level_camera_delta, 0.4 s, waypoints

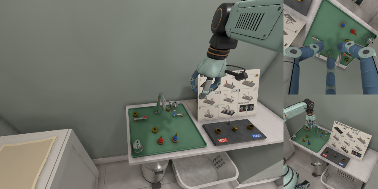R 242 293 374, 0 100 0, -99 0 -16, 30, tips 0 -24 147, 20 11 146, -20 11 146. Base. Camera 604, 0 63 78, 100 0 0

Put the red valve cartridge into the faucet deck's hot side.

R502500499500500500500t500500500i500500500m500500500 B508512493
